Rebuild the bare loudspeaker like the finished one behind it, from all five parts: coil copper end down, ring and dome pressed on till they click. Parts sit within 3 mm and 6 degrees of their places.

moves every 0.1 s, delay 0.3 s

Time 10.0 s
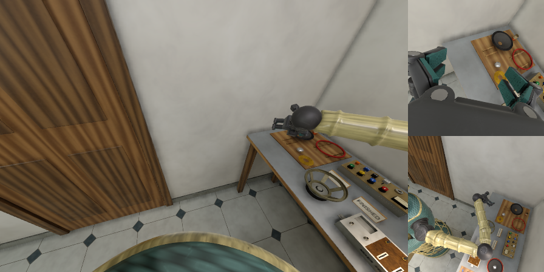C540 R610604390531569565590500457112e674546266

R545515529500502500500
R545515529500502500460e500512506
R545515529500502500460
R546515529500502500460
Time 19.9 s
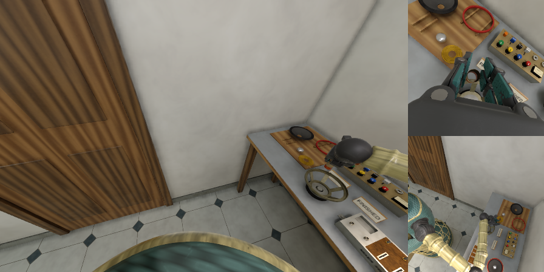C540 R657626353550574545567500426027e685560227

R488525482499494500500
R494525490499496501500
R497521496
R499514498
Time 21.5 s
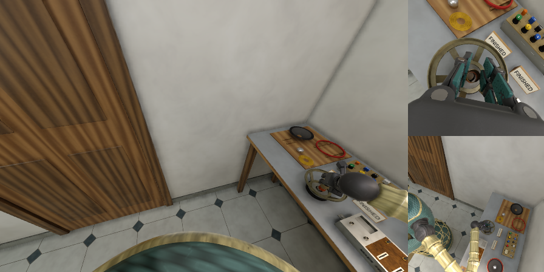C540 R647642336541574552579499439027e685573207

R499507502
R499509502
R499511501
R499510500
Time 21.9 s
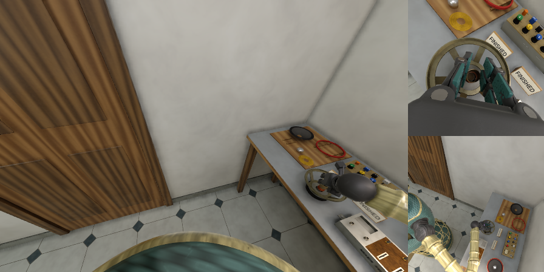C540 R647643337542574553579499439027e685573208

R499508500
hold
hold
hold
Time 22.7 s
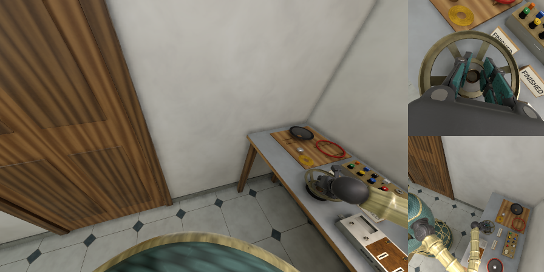C540 R646649338542574553579499439027e685572211

hold
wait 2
R499495500
R499489500
R499481500
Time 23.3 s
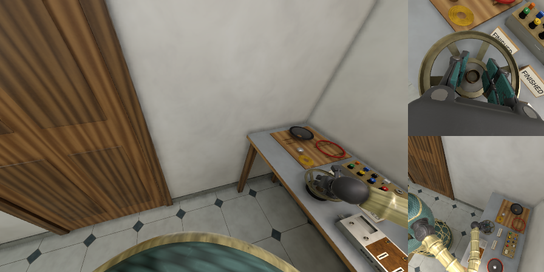C540 R646649338542574553579499439039e685572211

R500474500
R501469504
R502468510500499500500
R505474520
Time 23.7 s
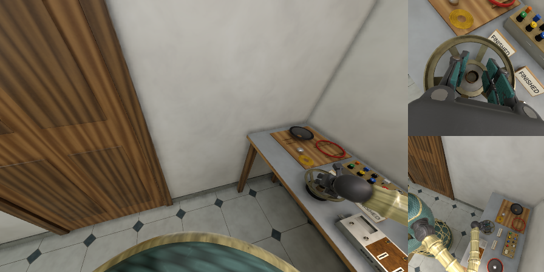C540 R646645338542574553579499439039e685572209

R508485530499499500500
R510498539499498501500
R512508546499497501540e499483540
R513515548499497501540
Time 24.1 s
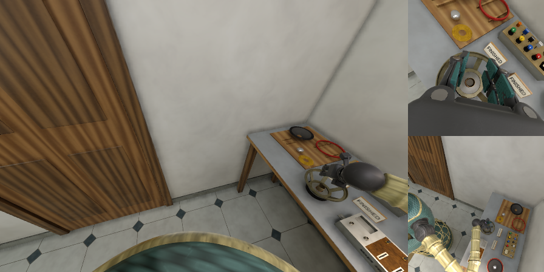C540 R648632342541574553580500439039e685570210

R513519547499497501540
R513522546500497501535
R512524545500497501500
R510524539
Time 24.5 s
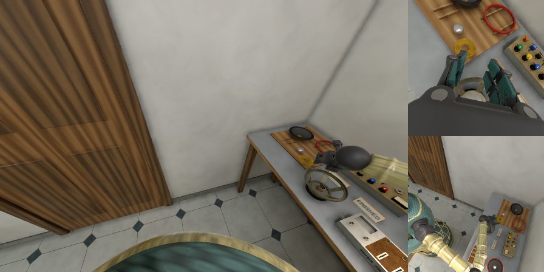C540 R653635361538576553582499442058e685562227

R508522532500498500500
R506517521500498500500
R504511512
R501506505500499500500
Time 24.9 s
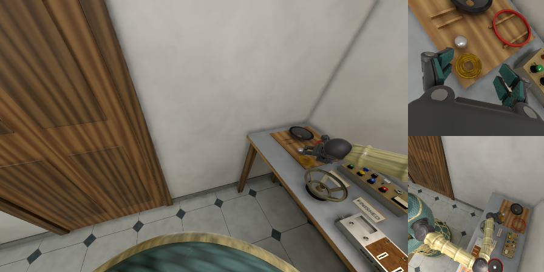C540 R658644380535577554584500445093e682558245

hold
hold
hold
hold
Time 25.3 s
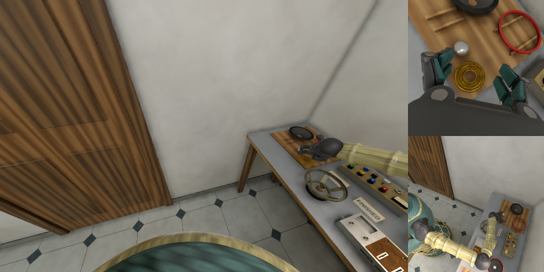C540 R660650386534577554585500447093e680558252

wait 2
R499502500
R499505501
R499508502
R499511502501501500500
R499512501
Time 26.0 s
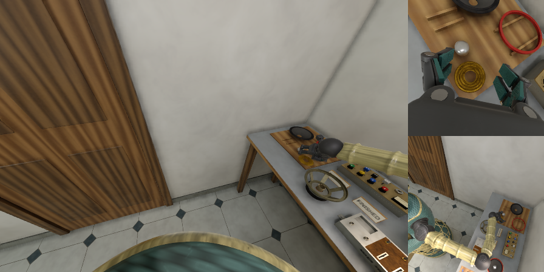C540 R660650386534577554585500447093e680558252

R499511501
R499508501
R499506500
hold
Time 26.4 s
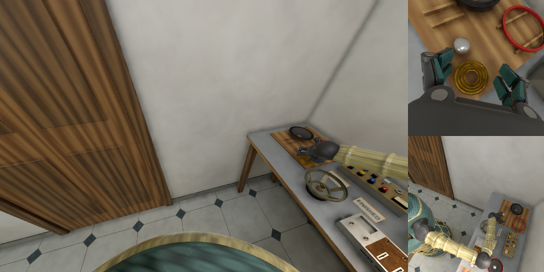C540 R660655387534576555584500446093e680560254

hold
R499499500500500500485
hold
hold
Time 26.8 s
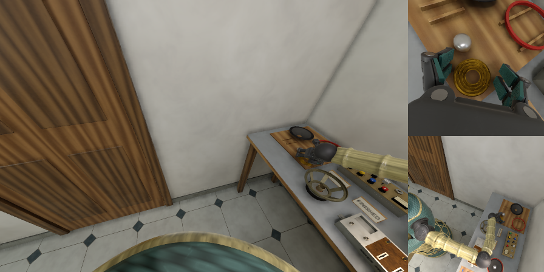C540 R660658387534576555584501446093e680561255

R500501501
hold
hold
hold
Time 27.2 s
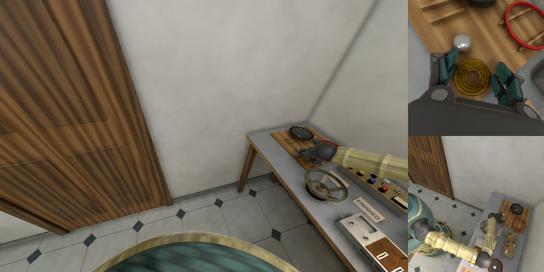C540 R660657387534576554584500446079e680560256

R500497500
R500492500
R499484500
R499477499
R498471496
R496468489500502500500
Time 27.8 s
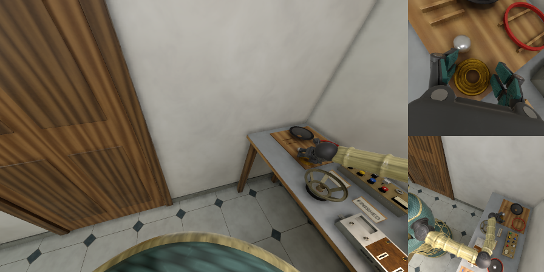C540 R660656387534576555584500446079e680560255

R494468479500503500500
R492472470500504500500
R489478460500505500500e507507465
R487484453500506500500
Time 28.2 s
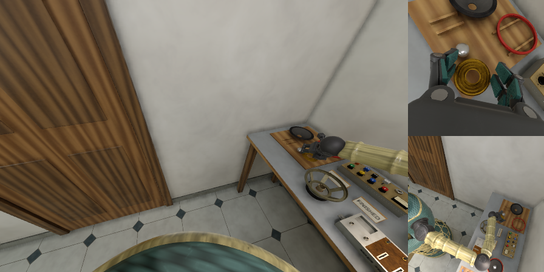C540 R659644385535576554584501445079e681556250

R487490449499506500500
R486494448499506500500
R486500449499507500500
R487507452499506500500
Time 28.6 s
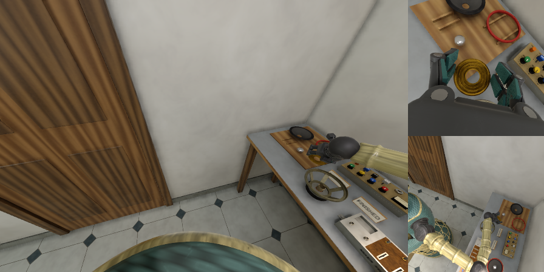C540 R655634369538576552580501440079e684558235

R489514461500505500500
R491520470500504500500
R495522481499503500500
R497520491
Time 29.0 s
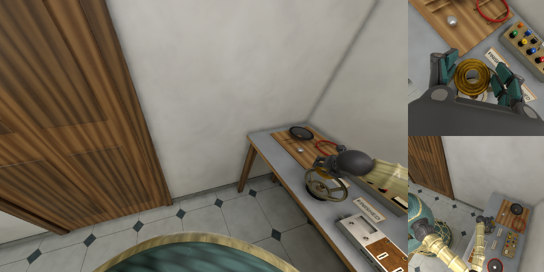C540 R649634347543576548574501433079e685565219

R499515497
R499510499
hold
hold
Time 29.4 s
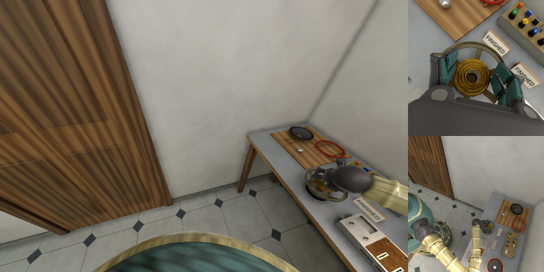C540 R647642338545577546572501430079e685569214

hold
hold
hold
R499500500
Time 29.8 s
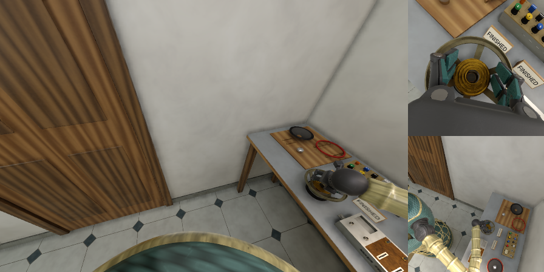C540 R647645338545577546571500430079e685569215

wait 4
R500500500500501499500
R499500499
R499501499
R499503499
R499506500
R499509500500501500500
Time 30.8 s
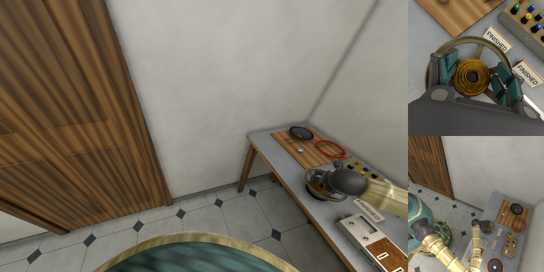C540 R647645338546576546571500429079e685569216

R499509500
R499508500
R500506500
R500503500
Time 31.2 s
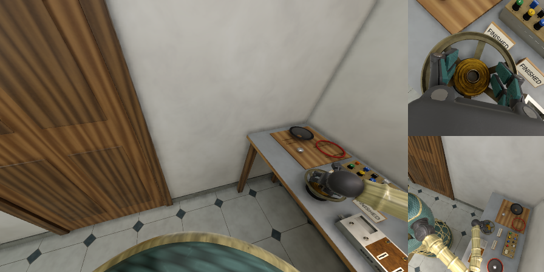C540 R647649338546576545570500429079e685569217

hold
hold
R499500500500500500506
hold
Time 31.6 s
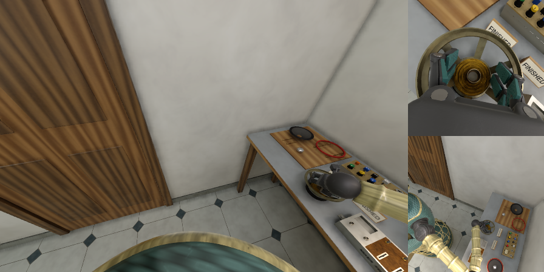C540 R647651338546576545570500429079e685569218

hold
hold
hold
hold
R500496500
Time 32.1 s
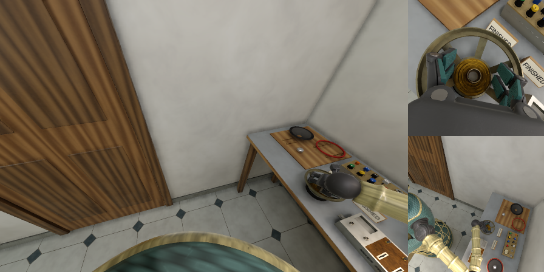C540 R647651338546576545570500429085e685569218

R500492500
R499486500
R499481500
R499477500
R500474500500499499500
R501473503500498498500
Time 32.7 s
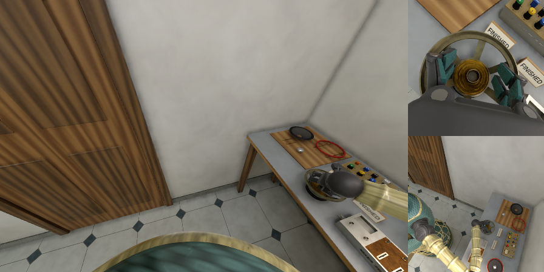C540 R647648338546576545570500429085e685569217

R501475506499496496500
R503479510499494493500
R505483515499491491500
R507489520498488489500
